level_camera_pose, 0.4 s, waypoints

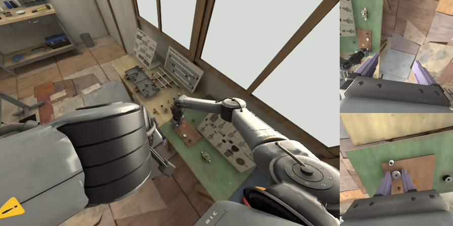R 54 848 387, 0 100 0, 80 0 60, 29. L -70 388 79, 0 100 0, -80 0 -60, 94. Base. Camera 878, 0 86 51, 100 0 0
R514712347500600500580500560029 L482597270500600500420500440094 B500500500

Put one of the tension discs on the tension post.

R514711347500600500580500560021
